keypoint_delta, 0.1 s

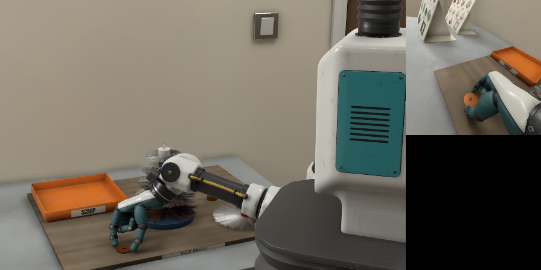R -179 681 1352, -21 91 -37, -88 0 48, 22, tips 16 21 124, 15 72 126, 6 45 63, -10 43 56, -22 42 51. Base. Camera 1468, 0 29 96, 100 0 0

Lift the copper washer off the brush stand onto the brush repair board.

R500501500512499493489499506t499490500i500510500m500498507r500499503l500499503 B500500500
